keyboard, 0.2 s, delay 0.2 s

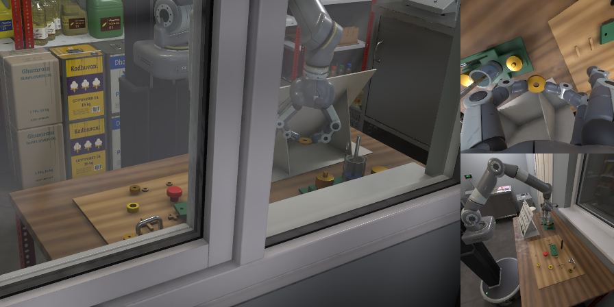R 229 651 1480, -4 100 0, -100 -4 2, 29, tips 0 -29 158, 30 101 173, 0 23 160, -30 100 173. Base. Camera 1641, 2 43 90, 100 -6 0

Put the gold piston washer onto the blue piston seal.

> d27 r11 w3 x15
